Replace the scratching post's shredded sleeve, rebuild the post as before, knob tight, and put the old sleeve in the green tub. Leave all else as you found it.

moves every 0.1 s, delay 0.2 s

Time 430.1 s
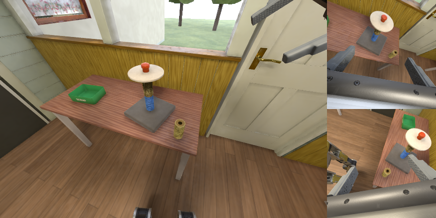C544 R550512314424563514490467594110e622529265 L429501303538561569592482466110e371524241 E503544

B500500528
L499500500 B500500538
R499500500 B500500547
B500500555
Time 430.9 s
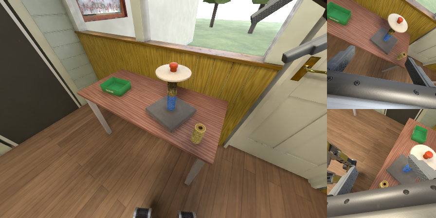C544 R550512314424563514490467594110e623529262 L429501303538561569592482466110e372525245 E503544

B500500578
R499499501 B500500578
B500500577
R500500500 B500500575
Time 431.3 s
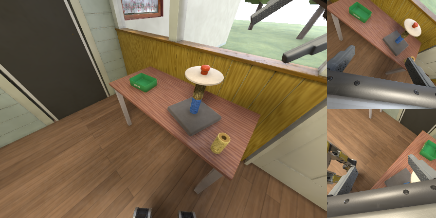C544 R550512314424563514490467594110e623529261 L429501303538561569592482466110e372525246 E503544

B500500571
B500500566
B500500560
B500500553
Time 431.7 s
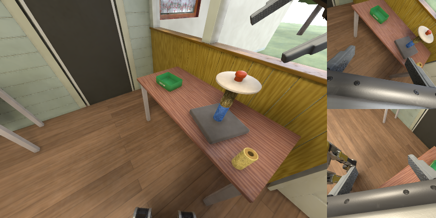C544 R550512314424563514490467594110e623529262 L429501303538561569592482466110e372525245 E503544

B500500544
R501500500 B500500535
L501500501 B500500525
R501500499 B500500514
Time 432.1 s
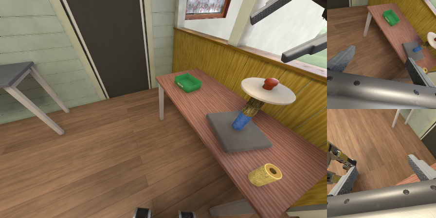C544 R550512314424563514490467594110e622529264 L429501303538561569592482466110e371525244 E503544

R501500499 L501500500 B501500505
B508500500
B519500499
B531500500
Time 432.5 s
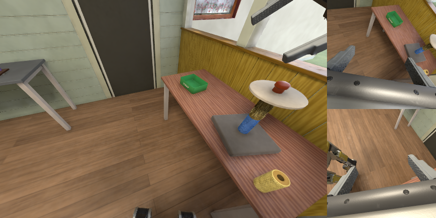C544 R550512314424563514490467594110e622529265 L429501303538561569592482466110e371524242 E503544

B542500501
B551500501
B558500500
B562500500
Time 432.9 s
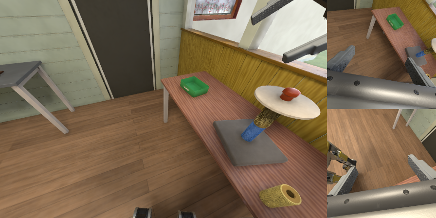C544 R550512314424563514490467594110e622529262 L429501303538561570592482466110e371524239 E503544

B564500500
B563500500
B560500500
B556500501
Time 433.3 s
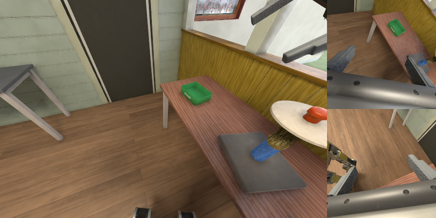C544 R550512314424563514490467594110e622529261 L429501303538561569592482466110e371524238 E503544

B549500501
B541500500
B530500500
B519500500
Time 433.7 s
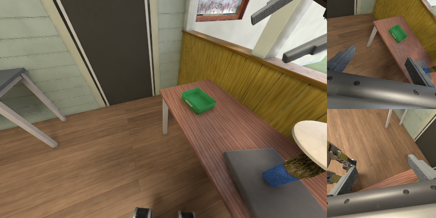C544 R550512314424563514490468594110e622529262 L429501303538561569592482466110e371524239 E503544

R500499498 L500499498
B500500495
B499500487
B500500478
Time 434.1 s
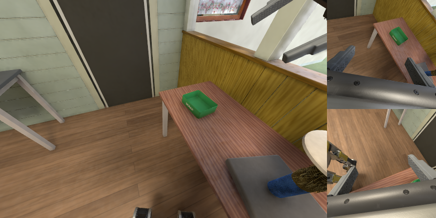C544 R550512314424563514490468594110e622529265 L429501303538561569592482466110e371524241 E503544

B500500469
R501500500 L501500501 B501500461
B501500453
R501500500 B500500446
